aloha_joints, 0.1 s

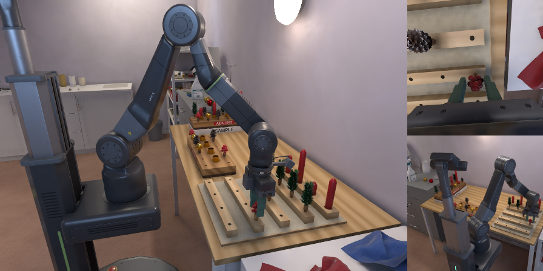R joints 23 40 95 0 45 -23, 456 -237 79, 0 0 -100, 1 -100 0, 37. Torso joints 410. Base. Camera 163 -826 550, 20 92 -35, 97 -22 -1
[0.399, 0.693, 1.659, 0.003, 0.792, -0.406, 0.34, 0.410, 0.000, 0.000, 0.000]

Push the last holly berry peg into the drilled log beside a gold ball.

[0.398, 0.701, 1.660, 0.003, 0.784, -0.406, 0.32, 0.410, 0.000, 0.000, 0.000]
